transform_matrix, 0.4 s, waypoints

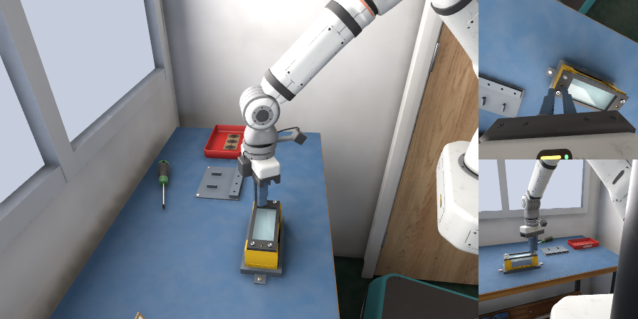R 547 291 881, 0 -1 -100, -70 72 0, 15. Camera 318 852 1371, 38 -76 -54, -90 -43 -3
matrix: -0.716 -0.698 -0.004 0.547 -0.698 0.716 -0.008 0.291 0.009 -0.003 -1.000 0.881; gripper: 0.015

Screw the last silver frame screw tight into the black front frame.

matrix: -0.667 -0.745 -0.005 0.541 -0.745 0.667 -0.007 0.288 0.009 -0.001 -1.000 0.895; gripper: 0.055
